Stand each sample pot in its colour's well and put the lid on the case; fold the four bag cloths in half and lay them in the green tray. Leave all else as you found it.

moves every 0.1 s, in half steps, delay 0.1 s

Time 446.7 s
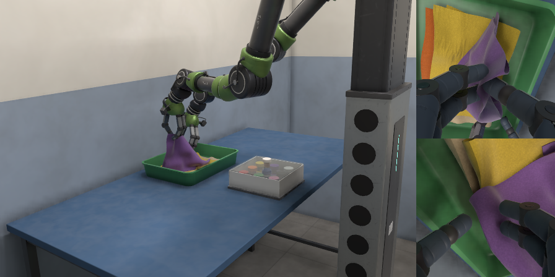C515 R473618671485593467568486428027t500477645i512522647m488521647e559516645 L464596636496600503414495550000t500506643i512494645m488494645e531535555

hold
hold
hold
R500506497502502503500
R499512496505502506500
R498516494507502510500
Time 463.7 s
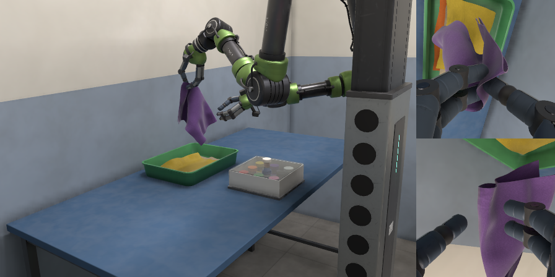C515 R511575646412544518499536407036t500473645i512526646m488526646e644537615 L481546631475595518416469545000t500506643i512494645m488494645e542539544

R500500500
hold
R500502500t500502500i500498500m500498500
R491506502t500503500i500497500m500497500
R482512503t500502500i500498500m500498500
R474514505t500504499i500497499m500497499
R472518506t500500501i500500501m500500501
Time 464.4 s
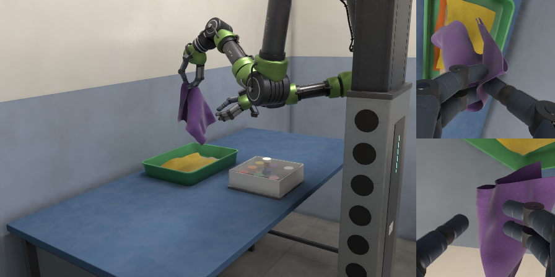C515 R510576646412544518499536407033t500475645i512525646m488524646e642537615 L481546631475595518416469545000t500506643i512494645m488494645e542539544

R474516505i500500501m500501500
R478514504t500498501
R486510501
Ri500500499
hold
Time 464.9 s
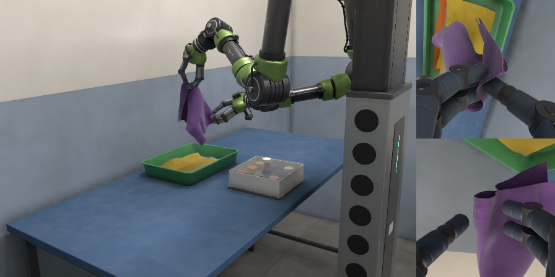C515 R504579648412544518499536407033t500474646i512524647m488525646e636539615 L481546631475595518416469545000t500506643i512494645m488494645e542539544

hold
hold
R494504502
R486506505
R480508507
R480508507
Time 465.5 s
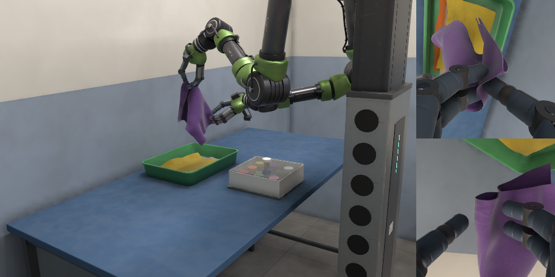C515 R502580648412544518499536407033t500474646i512524646m488525646e634539615 L481546631475595518416469545000t500506643i512494645m488494645e542539544

R486506505
hold
hold
hold
hold
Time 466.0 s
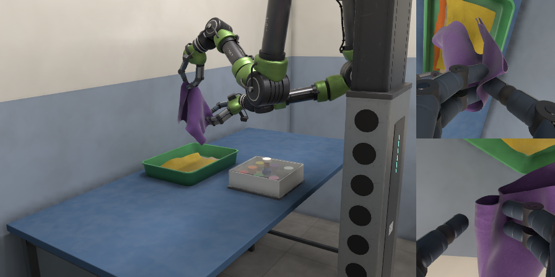C515 R500581649412544518499536407033t500474646i512524646m488525646e632540615 L481546631475595518416469545000t500506643i512494645m488494645e542539544

hold
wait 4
Rt500506499i500496500m500496500
hold
Rm500496501
Rt500504500i500496500m500496500
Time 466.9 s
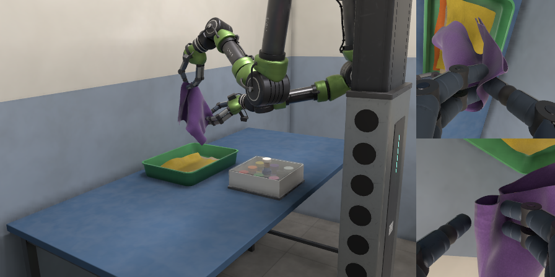C515 R500581649412544518499536407026t500479645i512521646m488522646e632540615 L481546631475595518416469545000t500506643i512494645m488494645e542539544

Rt500504500i500496500m500495500
Ri500496501m500494500
Rt500504500i500496500m500495500
Rt500504500i500495500m500495500
Ri500495500m500495500
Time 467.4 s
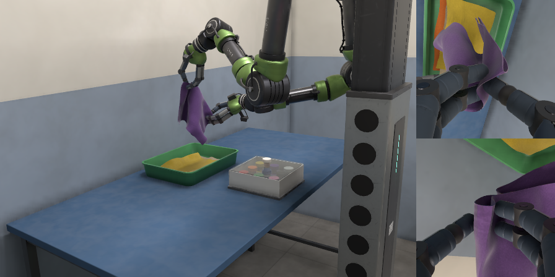C515 R500581649412544518499536407013t500485645i512515647m488514647e632540615 L481546631475595518416469545000t500506643i512494645m488494645e542539544

Rt500504500i500495500m500495500
Rt500504500i500495500m500495500
Rt500504501i500495500m500495500
Rt500504501i500495500m500495500
Rt500505500i500495500m500494500
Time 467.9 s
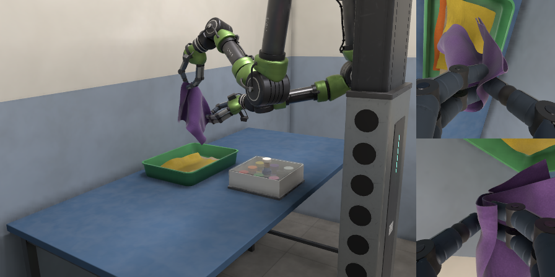C515 R500581649412544518499536407001t500490646i512509647m488508647e632540615 L481546631475595518416469545000t500506643i512494645m488494645e542539544

Rt500506500i500494500m500494500
Rt500507499i500493499m500493499
Rt500503499i500492499
Rt500514494i500489495m500488495
Rt500523488i500482491m500482491
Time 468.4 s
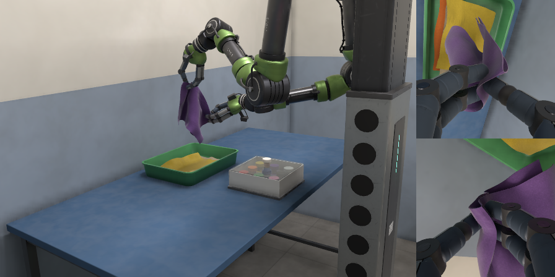C515 R500581649412544518499536407000t500490648i512507649m488506649e632540615 L481546631475595518416469545000t500506643i512494645m488494645e542539544

Rt500530482i500477487m500477487
hold
hold
Rt500529483
hold
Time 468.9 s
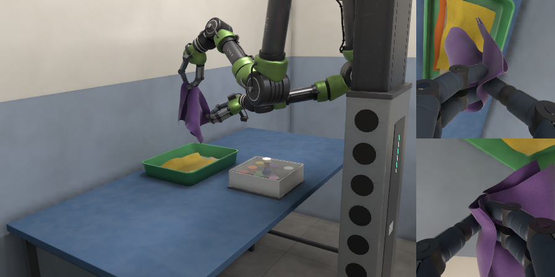C515 R500581649412544518499536407000t500490647i512507648m488505648e632540615 L481546631475595518416469545000t500506643i512494645m488494645e542539544

hold
hold
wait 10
R501500502501498494500 L500504497
R501498502503494488500 L499508496499500498500
R502496503505492484500 L499514496
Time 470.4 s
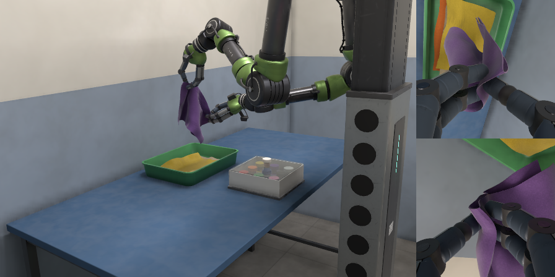C515 R500581649413545518500536407000t500490647i512507648m488505648e632540615 L481546631475595518416469545000t500506643i512494645m488494645e542539544

R504494505506488481500 L498516494498502497500
R502494506506488478500 L500520493
R503494508506488478500 L498522491498502497500
R502494506506488478500 L498524491498502497500
R502494506506488478500 L497524492498502497500
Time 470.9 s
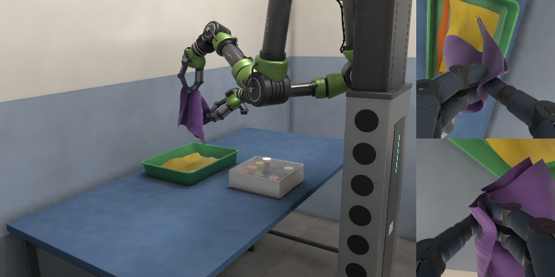C515 R501579651419558513514539409000t500491647i512507648m488505648e632540614 L480550630477596517416472546000t500506643i512494645m488494645e543539543

R502494506505488476500 L497524492498502497500
R502494506505488476500 L498524491498502497500
R502494506506488478500 L498524491498504497500
R504494505506488478500 L498524491
R504494505506488478500 L498524491498502497500
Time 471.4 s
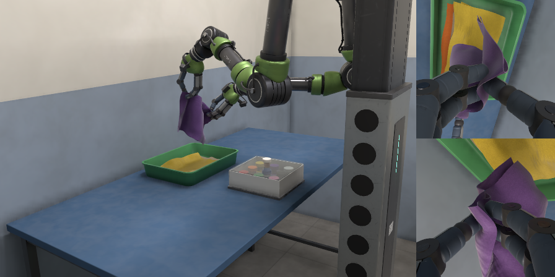C515 R501578652429570509529539413000t500491647i512507648m488505648e630540613 L480555628480597515416475548000t500506643i512494645m488494645e543540541

R504494505505488476500 L498524491498502497500
R502494506505488476500 L498524494496502498500
R502494506506488478500 L498524494496502498500
R502494506506488478500 L497524492498502497500
R502496506506488478500 L498524491498502497500
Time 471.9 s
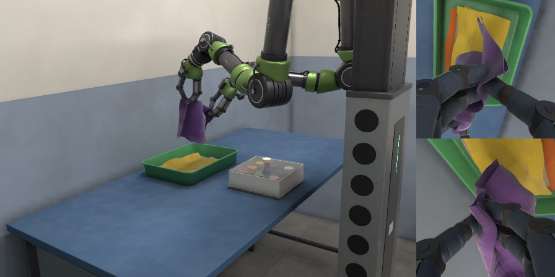C515 R502577653442581506543537418000t500491647i512507648m488505648e626540614 L479560627482598513416478550000t500506643i512494645m488494645e543540540

R502494506505488476500 L498524491498502497500
R502494506505488476500 L498524491498502497500
R502494506506486478500 L498524491498504497500
R502496506506486478500 L498524491498504497500
R502494506506488478500 L498524491498502497500
